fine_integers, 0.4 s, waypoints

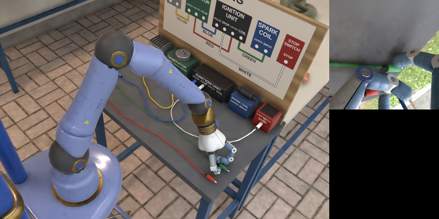R 428 -294 -2, 0 -51 -86, 0 -86 51, 33, tips 0 29 103, 19 11 133, -19 11 132. Base. Camera -163 -535 910, 52 44 -73, 69 -72 5
42829,-29423,-216,26080,-65,7,3261,0,2868,10269,1936,1092,13282,-1903,1106,13242,0,0,0

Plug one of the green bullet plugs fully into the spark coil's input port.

42829,-29425,-191,26085,-65,15,1799,0,2850,10182,837,547,13041,-887,440,13012,-29,4,1
